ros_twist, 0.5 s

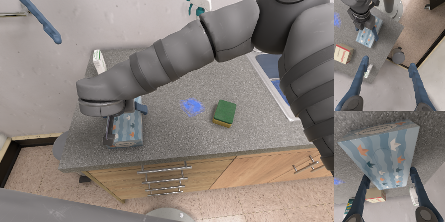R 418 210 42, 48 13 -87, -26 97 0, 124. L 384 382 300, 0 0 -100, -56 83 0, 124. Camera 93 12 509, 60 9 -80, 16 -99 0

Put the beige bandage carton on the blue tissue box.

right_twist: {linear: {x: 0.100, y: -0.020, z: 0.106}, angular: {x: -0.03, y: 0.07, z: 0.00}}
right_gripper: {position: 0.124}
left_twist: {linear: {x: 0.167, y: 0.004, z: -0.074}, angular: {x: 0.05, y: -0.09, z: -0.15}}
left_gripper: {position: 0.084}
